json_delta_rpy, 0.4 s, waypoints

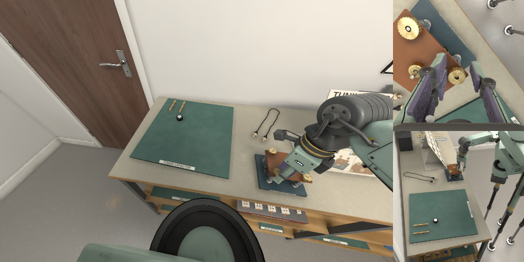R 449 -229 100, 0 1 -100, -74 68 0, 34. Base. Camera 234 12 495, 67 10 -74, 15 -99 0

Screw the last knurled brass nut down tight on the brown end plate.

{"arm": {"position": {"x": 20.7, "y": 13.2, "z": 0.1}, "rotation": {"roll": 0.0, "pitch": 0.0, "yaw": 0.1}, "grip": 0.23}, "base": {"forward": -0.4, "left": -0.4, "turn_left": 0.0}}
